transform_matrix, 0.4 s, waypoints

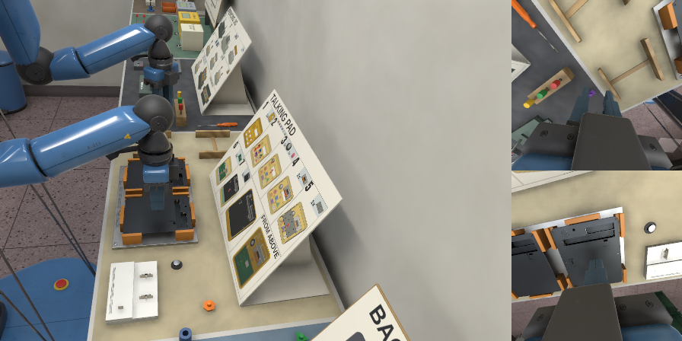R 419 -142 70, 0 -1 -100, -1 -100 1, 0. L 448 264 106, 3 1 -100, -72 -70 -3, 28. Base. Camera 420 -825 667, 24 77 -58, 97 -22 12
right matrix: 1.000 -0.009 0.000 0.419 -0.009 -1.000 -0.007 -0.142 0.000 0.007 -1.000 0.070; gripper: 0.000
left matrix: 0.697 -0.717 0.033 0.448 -0.717 -0.697 0.006 0.264 0.018 -0.028 -0.999 0.106; gripper: 0.028
base: 0.000 0.000 0.000

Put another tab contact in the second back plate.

right matrix: 1.000 -0.018 0.004 0.464 -0.018 -1.000 0.001 -0.026 0.004 -0.001 -1.000 0.069
left matrix: 0.697 -0.717 0.033 0.448 -0.717 -0.697 0.005 0.264 0.019 -0.027 -0.999 0.106
